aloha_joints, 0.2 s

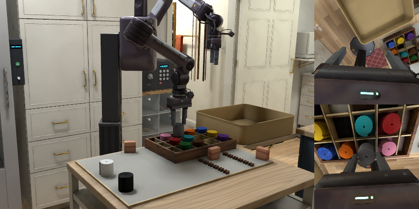R joints 48 98 -81 138 -63 -19 3, 238 -339 115, 0 0 -100, -84 -55 0, 50. L joints 151 -8 -134 96 -27 55 -159, 440 -55 373, 0 0 -100, 0 -100 0, 110. Torso joints 885. Base. Camera 108 -1868 523, 2 98 -21, 100 -2 1
[2.637, -0.134, -2.342, 1.684, -0.475, 0.952, -2.767, 1.00, 0.846, 1.707, -1.408, 2.404, -1.107, -0.334, 0.047, 0.46, 0.885, 0.000, 0.000, 0.000]

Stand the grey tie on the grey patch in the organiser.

[2.636, -0.135, -2.343, 1.682, -0.475, 0.953, -2.767, 1.00, 0.823, 1.687, -1.428, 2.379, -1.071, -0.360, 0.027, 0.40, 0.885, 0.000, 0.000, 0.000]
